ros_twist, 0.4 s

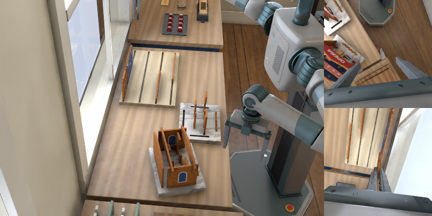R 700 -559 297, 4 -1 -100, 99 -15 4, 7. L 400 445 258, 0 0 -100, -81 58 0, 128. Base. Camera 878 1407 1343, -13 -75 -65, -99 15 3

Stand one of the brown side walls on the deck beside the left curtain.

right_twist: {linear: {x: -0.082, y: 0.248, z: 0.001}, angular: {x: -0.03, y: 0.02, z: 0.53}}
right_gripper: {position: 0.000}
left_twist: {linear: {x: 0.000, y: 0.000, z: 0.000}, angular: {x: 0.00, y: 0.00, z: 0.00}}
left_gripper: {position: 0.128}
cmd_vel: {linear: {x: 0.000, y: 0.000}, angular: {z: 0.000}}
